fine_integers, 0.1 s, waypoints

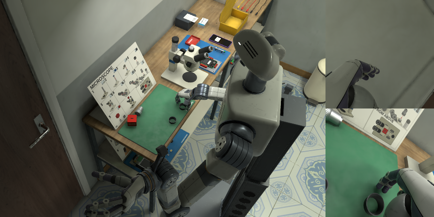R 327 -333 834, 0 0 -100, 86 -51 0, 59, tips 15 9 124, 24 84 125, 6 84 125, -10 40 66, -22 39 60. L 416 523 1480, 95 27 17, 32 -88 -35, 96, tips 15 12 123, 21 -106 124, 4 -106 125, -13 -107 122, -28 -104 102. Base. Camera 187 784 2241, 14 -59 -79, -96 -27 4
32744,-33301,83366,-27285,-15520,0,5945,1488,933,12441,2360,8369,12522,608,8387,12528,-990,3989,6586,-2157,3912,5976,41559,52291,147981,-17578,711,-19923,9600,1502,1197,12309,2112,-10564,12424,395,-10617,12530,-1257,-10691,12154,-2815,-10437,10222,0,0,0

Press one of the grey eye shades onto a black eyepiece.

32766,-33337,82236,-27361,-15450,-108,5993,1448,965,12452,2358,8386,12522,604,8377,12529,-995,3983,6590,-2085,3900,5918,41573,52296,147946,-17576,710,-19925,9600,1502,1195,12310,2112,-10563,12425,395,-10616,12531,-1257,-10692,12153,-2815,-10436,10222,2,-20,0
